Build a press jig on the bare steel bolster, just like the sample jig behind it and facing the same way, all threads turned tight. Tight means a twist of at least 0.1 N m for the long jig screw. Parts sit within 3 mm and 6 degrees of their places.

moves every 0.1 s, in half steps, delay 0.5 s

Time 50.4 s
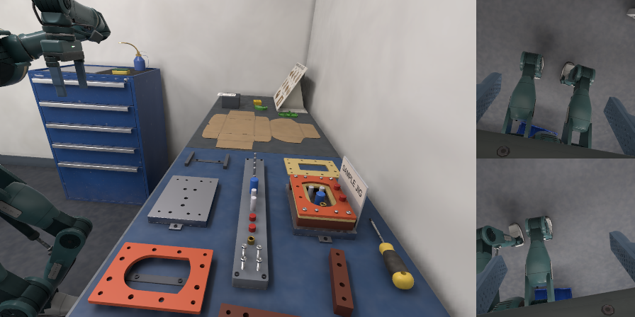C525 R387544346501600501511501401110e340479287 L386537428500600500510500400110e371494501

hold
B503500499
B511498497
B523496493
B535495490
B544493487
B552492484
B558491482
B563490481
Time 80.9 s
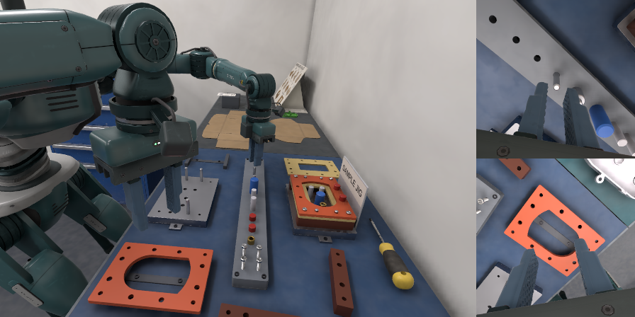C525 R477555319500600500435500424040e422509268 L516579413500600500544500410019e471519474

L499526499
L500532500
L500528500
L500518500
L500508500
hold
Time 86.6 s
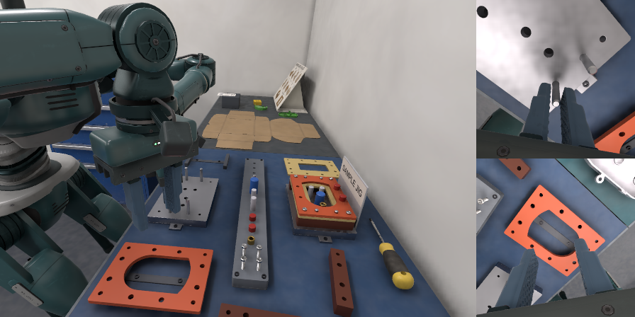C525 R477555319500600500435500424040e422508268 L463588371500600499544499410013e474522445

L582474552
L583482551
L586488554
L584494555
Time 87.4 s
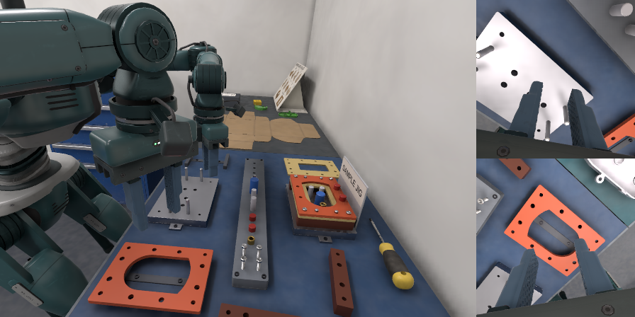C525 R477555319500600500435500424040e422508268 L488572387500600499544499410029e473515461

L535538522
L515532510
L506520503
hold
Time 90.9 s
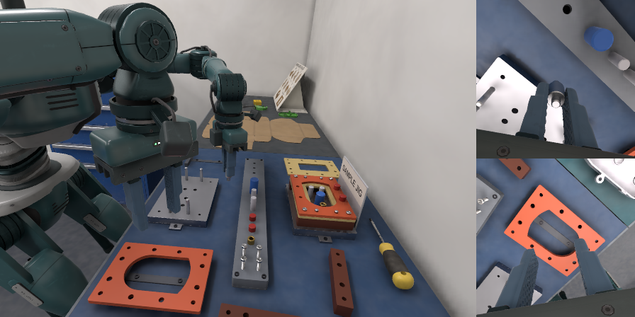C525 R477555319500600500435500424040e422508268 L494578392501600501544500410017e473517464

L476530486
L490520495
hold
hold
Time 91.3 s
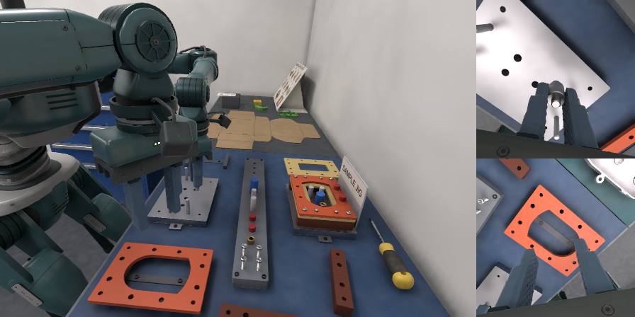C525 R477555319500600500435500424040e422508268 L476580382500600500544500410017e474518457

hold
L503504500
L503510500
L500512500
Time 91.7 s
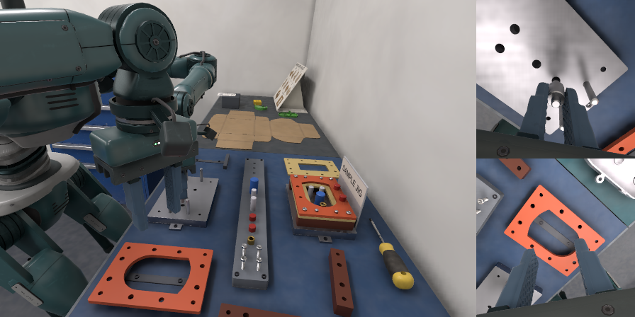C525 R477555319500600500435500424040e422508268 L469586378500600500544500410017e474521453

L500510500
L500516500
L500522500
L500514500
L500504500
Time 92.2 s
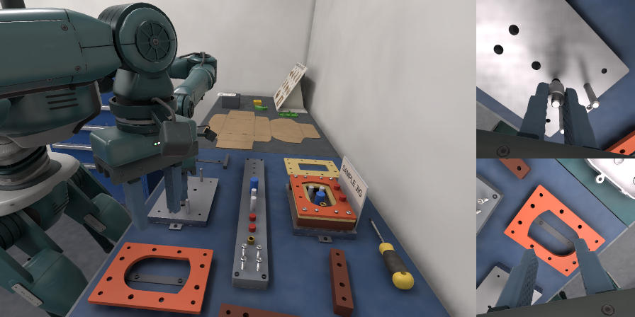C525 R477555319500600500435500424040e422508268 L469587378500600500544500410017e474522453

hold
hold
L500502500500500500510
L500502500500500500506
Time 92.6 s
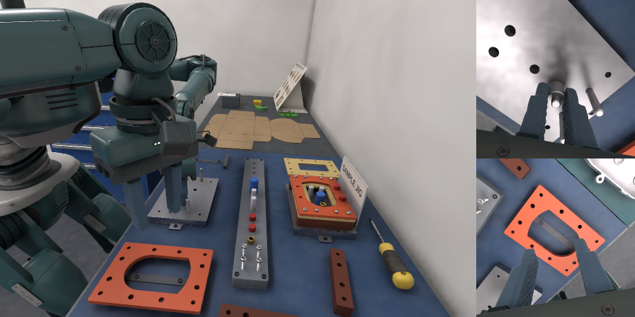C525 R477555319500600500435500424040e422508268 L469590378500600500544500410017e474524452

hold
hold
hold
hold
R515504513500500500486 L500476500
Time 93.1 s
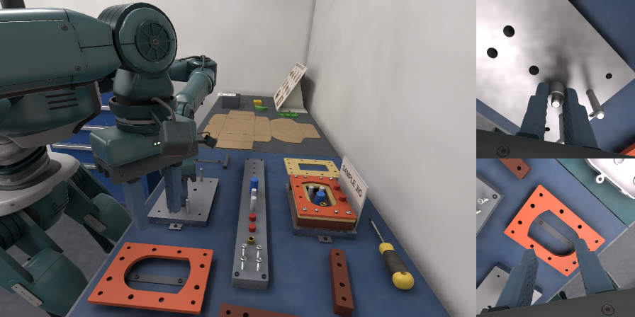C525 R477555319500600500435500424040e422508268 L469591378500600500544500410017e474524452

R533508527500502500500 L501450501
R548514540500506500500 L504424507500498500500
R559520549500506500500 L504410519500496500500
R566526556500506500500 L508416547500496500500
R569532559500508500500 L516430576500496500517
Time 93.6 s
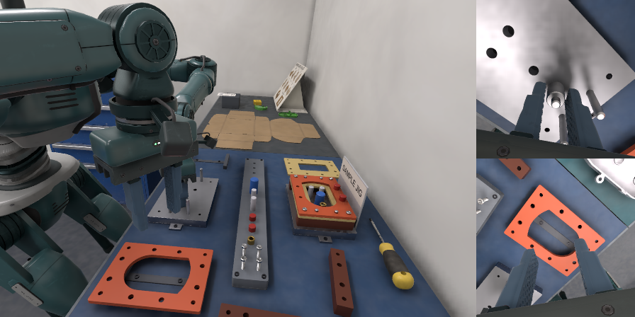C525 R478555319500600500435500424040e422508268 L469591378500600500544500410023e474524452

R567540558499508499500e563506556 L521446593499496501500
R565548552500506497500e555506556 L521458598500496503500
R560556550500508497500e552518556 L519466603501494501500e468484598
R554562543501508499500e545528551 L520470604e461484596
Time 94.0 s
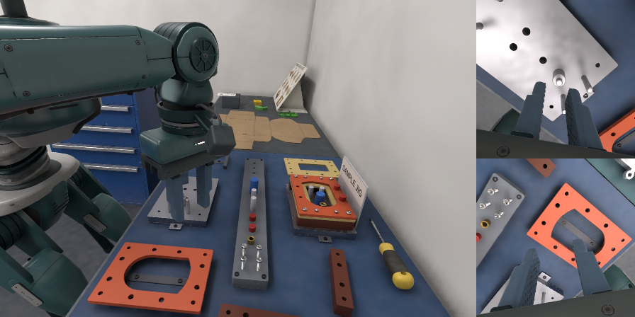C525 R489559329500600500432500427032e433508275 L470574381501600500545500411023e474516455

R540568534501506499500 L520474607500496500500
R526566519499504499500 L520480607500494500500
R512552510499504499500 L522482608501494501500
R506538503501504499500 L522486608503496500500
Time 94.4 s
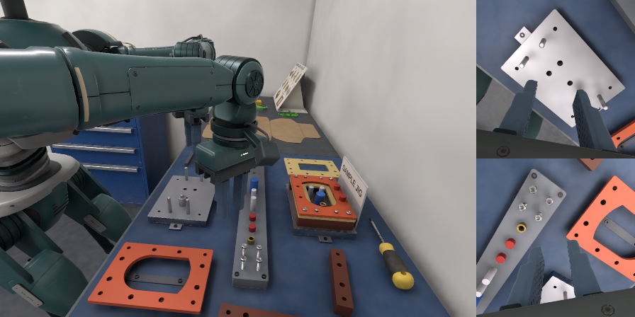C525 R503568341500600500428500430026e447509287 L474562402500600499548499412040e470510475

R503520500 L520490607503496500500
L522492608501494501500
R500500500 L521496601
L517502588501496499500e448502541
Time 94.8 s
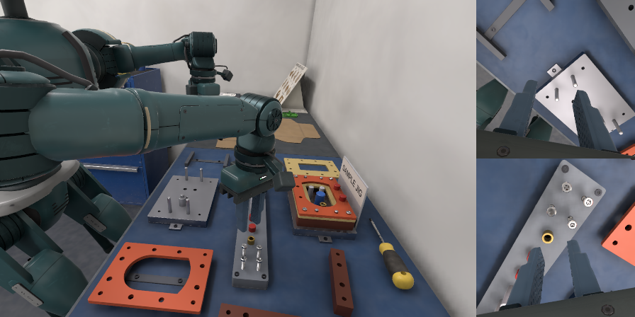C525 R511582347500600500425499434026e455515297 L479557425501600499551499414040e460509495

L512508566
L510512543500498500500
L506510521
hold
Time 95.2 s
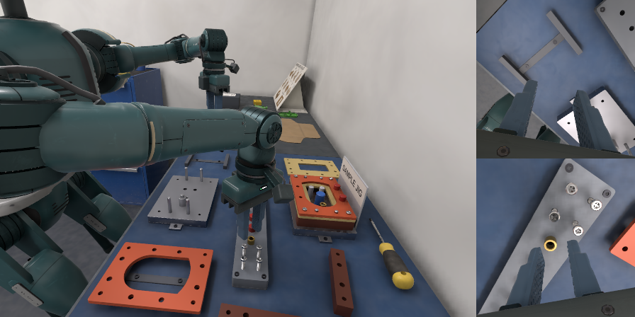C525 R511586348500600500424500435026e455518297 L484555448500600500554500416040e447511511

hold
hold
hold
R504516504
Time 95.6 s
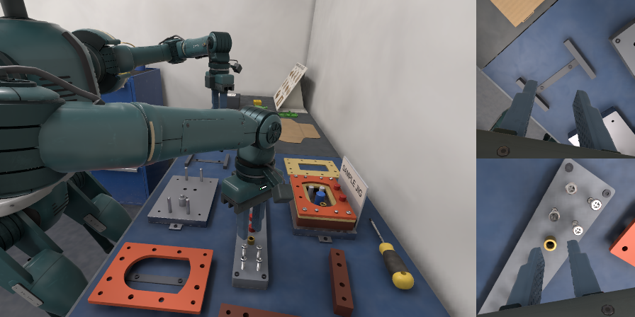C525 R511586348500600500424500435026e455518297 L486557461500600499556499417040e438512518

R508530509500498500500
R507532507 L500500500
R501522501
R500514500
R500508500
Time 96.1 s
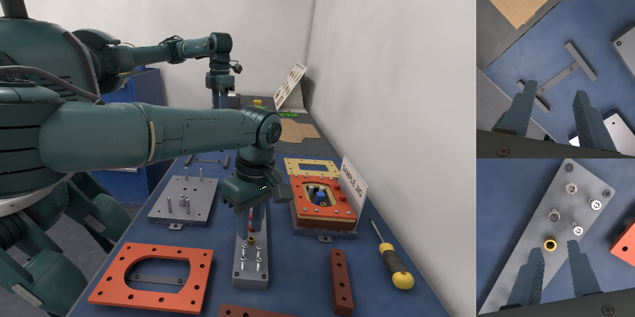C525 R511586348500600500424500435026e455518297 L486557461500600500556500417040e438512518

R500504500
hold
R500500500500500500474
hold
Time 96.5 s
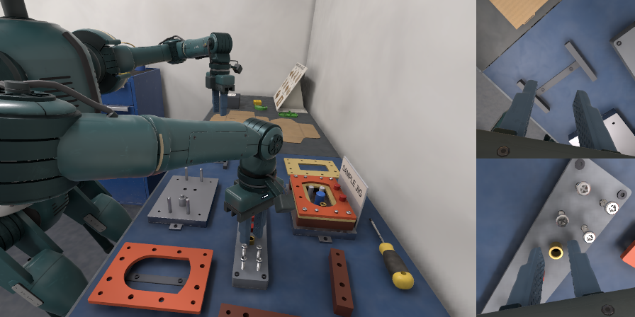C525 R512592349500600500425500434026e457521299 L486557461500600500556500417040e438512518

hold
hold
hold
hold
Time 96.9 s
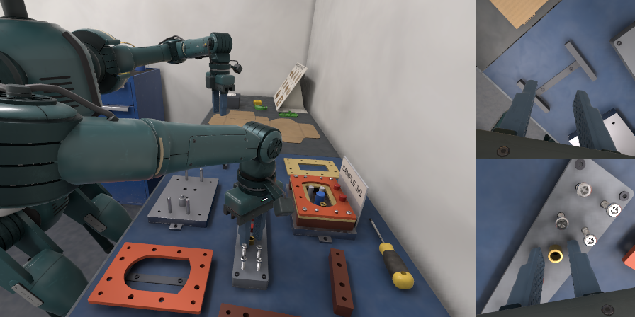C525 R512593349500600500425500434026e457521299 L486557461500600500556500417040e438512518

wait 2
R499480501
R493462504
R472454520
R448458538
R433466549
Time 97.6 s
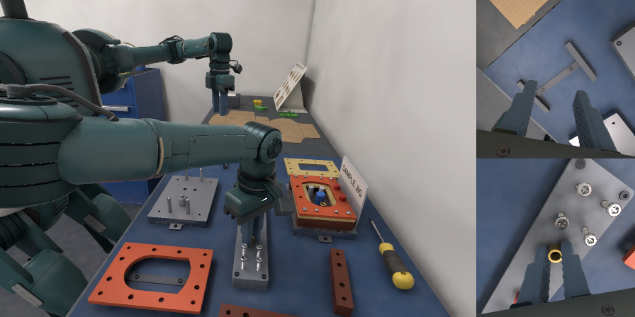C525 R512593349500600500425500434014e457521300 L486557461500600500556500417040e438512518

R425476554
R421486560e503482506
R421492560
R420498561
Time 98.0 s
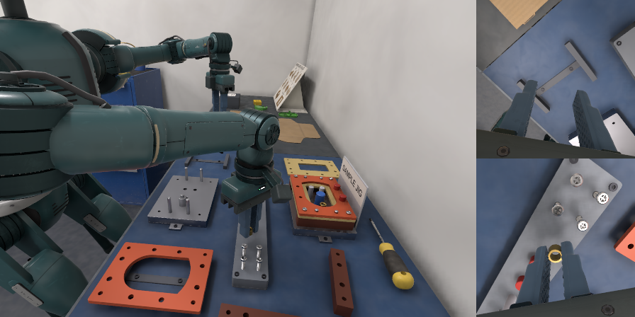C525 R509586351500600501425501434014e456518298 L486557461500600500556500417040e438512518

R423502558499500501500
R430506551
R442510543
R456516532
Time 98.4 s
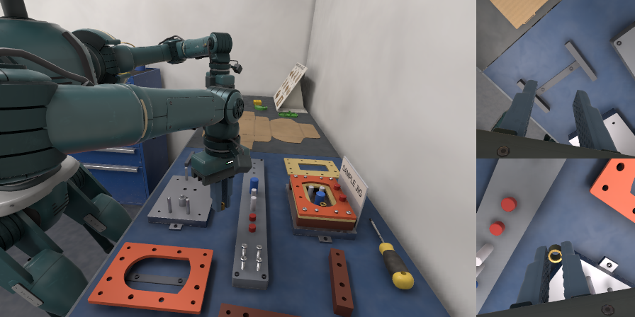C525 R494580362501600500425501434014e455514298 L486557461500600500556500417040e438512518

R472518520
R487510509
hold
hold
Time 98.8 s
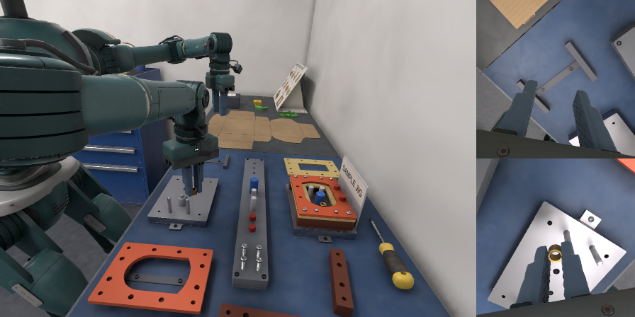C525 R477580375500600500425500434014e458514303 L486557461500600500556500417040e438512518

hold
R501508499501500499500
R500514500503500500500
R500512500
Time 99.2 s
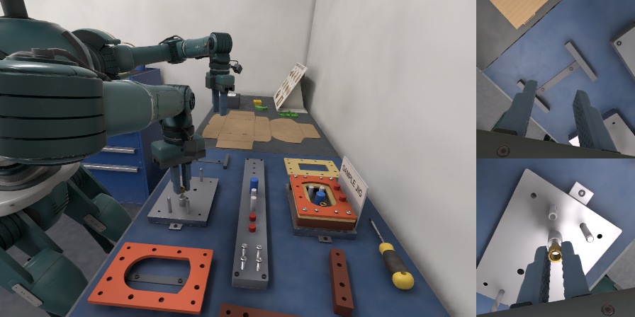C525 R470583380500600500425500434014e460515306 L486557461500600500556500417040e438512518

R501510501
R500512500
R500516500
hold
R500504500
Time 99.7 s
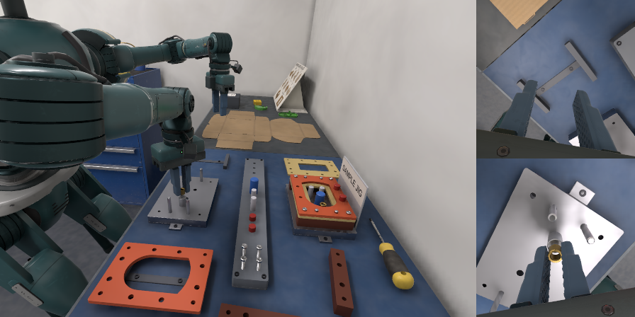C525 R470585380500600501425501434014e460516306 L486557461500600500556500417040e438512518

hold
hold
R500504500500500500510
R500504500500500500506
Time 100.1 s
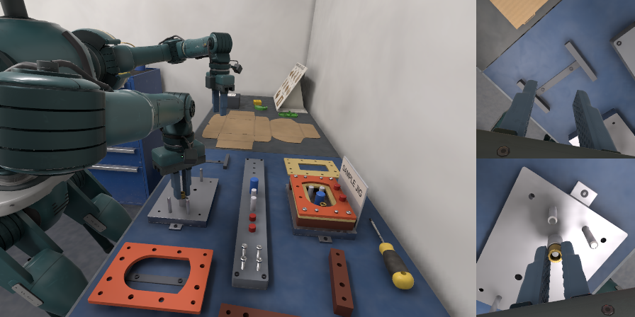C525 R471587380500600501425501434014e460518306 L486557461500600500556500417040e438512518

hold
hold
hold
hold
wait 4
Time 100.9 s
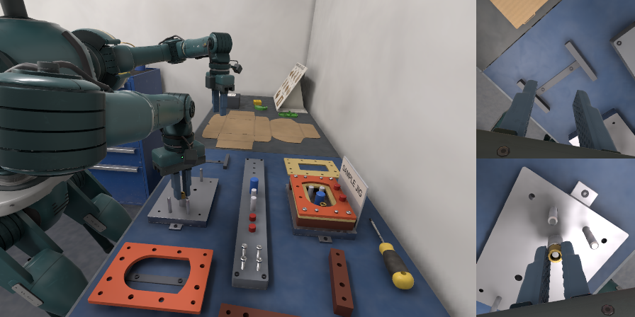C525 R471588380500600501425501434018e460518306 L486557461500600500556500417040e438512518

R500478500
R506456500500498500500
R535448503500492500500
R569454507500486500504
R592468510500484500500
R603482511499484499500
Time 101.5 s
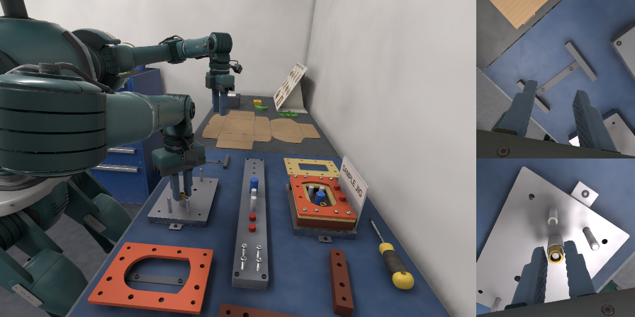C525 R470588380500600501425501434020e460518306 L486557461500600500556500417040e438512518

R606494511499484499500e517496547
R607500512500484500500
R600506511501484499500
R587514509500486497500
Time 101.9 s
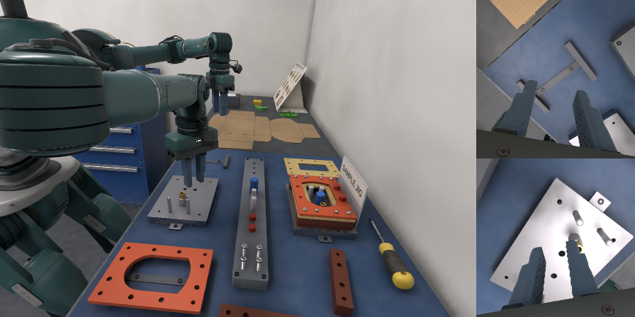C525 R481577381500600501430501429024e460513307 L486557461500600500556500417040e438512518

R559522505500490497500
R534528504499492499500
R515520502
hold
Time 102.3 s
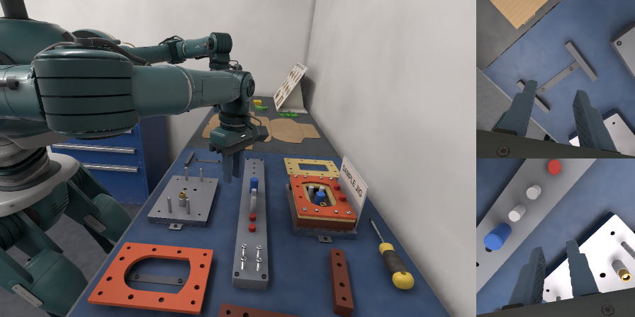C525 R504576383499600501439500421024e464513317 L486557461500600500556500417040e438513518

hold
hold
R500510500
R499522501501502499500
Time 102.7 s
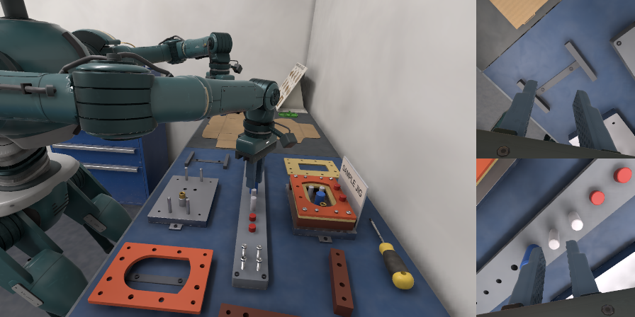C525 R514581384500600500445500417024e466517326 L486557461500600500556500417040e438513518

R499528501
R499526499500500500500
R500520500
R500512500
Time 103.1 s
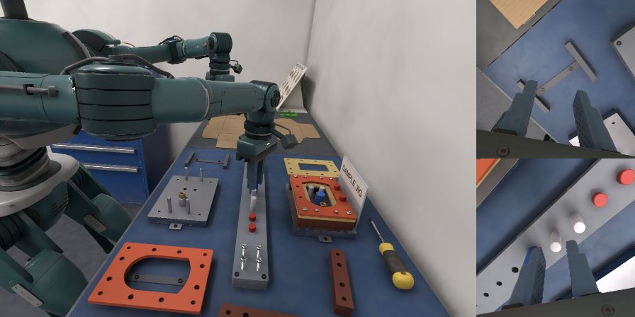C525 R515581384500600500445501417024e466517327 L486557461500600500556500417040e438513518

R500504500
hold
R500500500500500500476
hold
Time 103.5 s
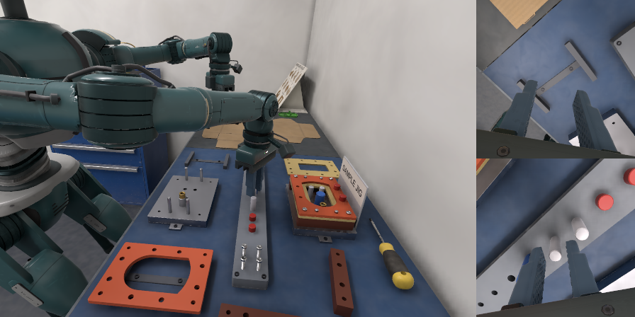C525 R514587384501600501444501417024e466520327 L486557461500600500556500417040e438513518

hold
hold
hold
hold
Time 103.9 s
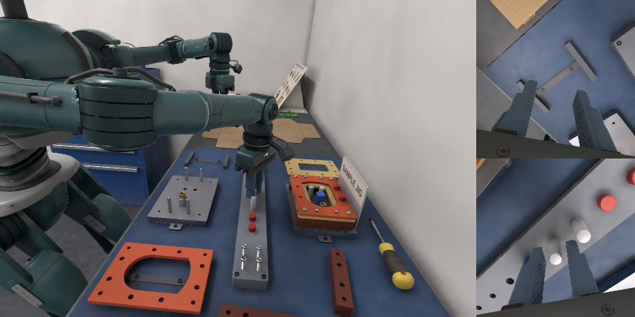C525 R514588384501600501444501417023e466521327 L486557461500600500556500417040e438513518

R500478500
R496458501
R470452509
R440460521
R418476527
R407490532
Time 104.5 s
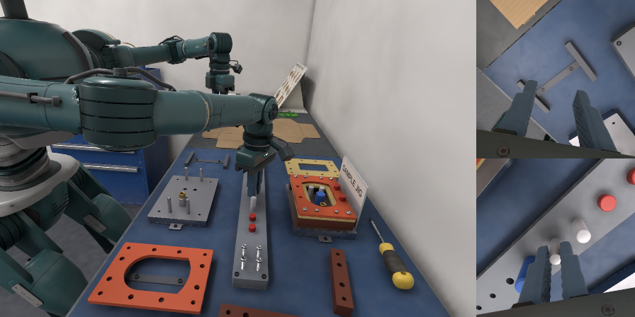C525 R514588385501600501444501417012e466521327 L486557461500600500556500417040e438513518

R404502532
R406510531
R411516528
R424520524
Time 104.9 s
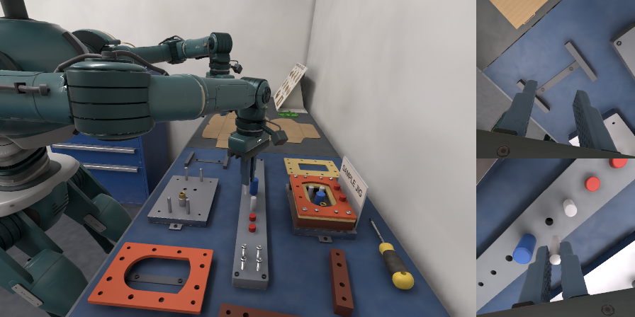C525 R508579387501600501444501417012e466516324 L486557461500600500556500417040e438513518

R448524518
R470524512e502504511
R486514505
hold
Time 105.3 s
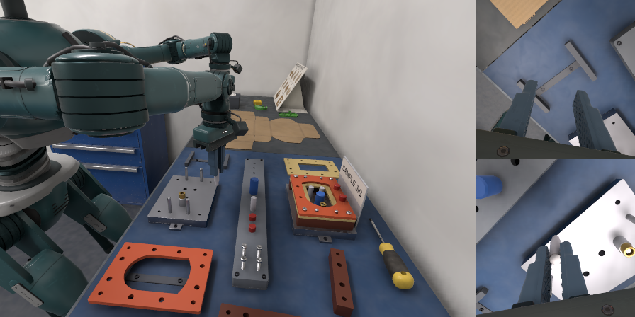C525 R488578393501600501444502417012e465514321 L486557461500600500556500417040e438513518

hold
hold
R501508501
R500514500
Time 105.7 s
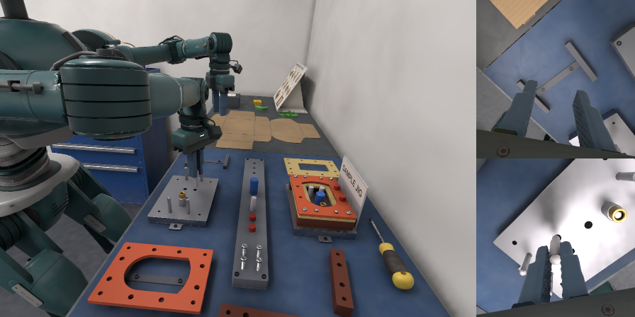C525 R476583398501600501445501417012e465515323 L486557461500600500556500417040e438513518

R499514501
R500510500
R500516500
R500522500
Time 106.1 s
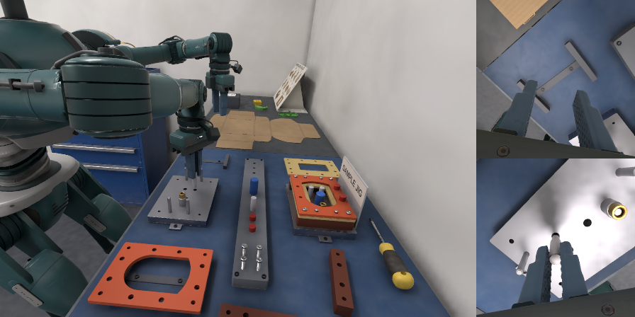C525 R475583398501600501444501417012e465515323 L486557461500600500556500417040e438513518

R500516500
hold
hold
R500504500500500500510
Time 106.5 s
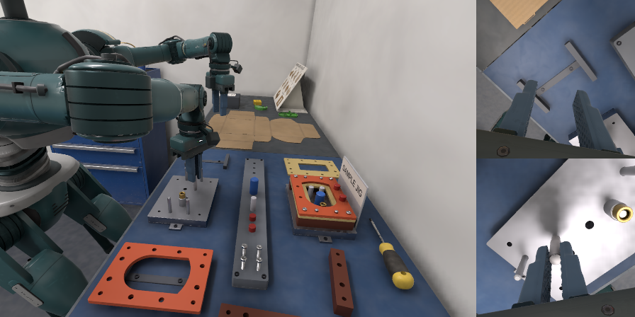C525 R475586398501600501445501417012e466517323 L486557461500600500556500417040e438513518

R500504500500500500506
hold
hold
hold
hold
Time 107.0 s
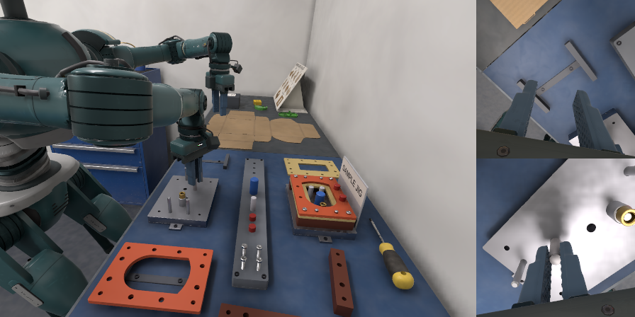C525 R475588398501600501444501417012e466518324 L486557461500600500556500417040e438513518

R500478500
R506454497
R529446484
R556452469
R578468455
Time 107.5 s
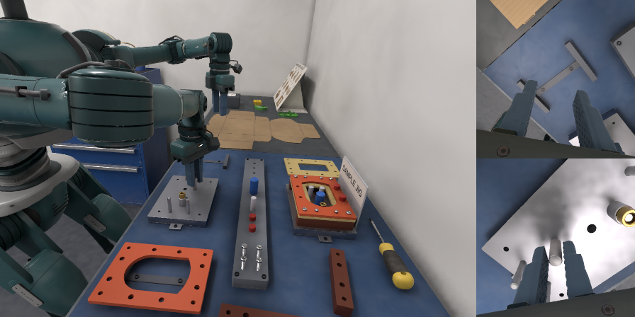C525 R475589398500600501444501417018e466518324 L486557461500600500556500417040e438513518

R590482449500500500506
R594494448
R594500448500500500500
R587508452
